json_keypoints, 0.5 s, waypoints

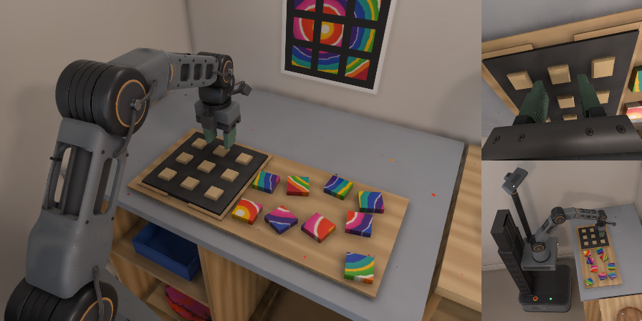R 559 144 70, 0 -1 -100, 15 -99 1, 45. Base. Camera 24 -393 636, 57 51 -65, 63 -77 -5
{"arm": {"points": [558.7, 144.9, 190.1, 554.2, 176.1, 69.9, 563.6, 112.2, 70.4]}, "base": [0.0, 0.0, 0.000]}

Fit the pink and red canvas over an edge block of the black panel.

{"arm": {"points": [557.7, -44.7, 190.0, 547.4, -6.5, 69.9, 568.4, -83.3, 70.1]}}
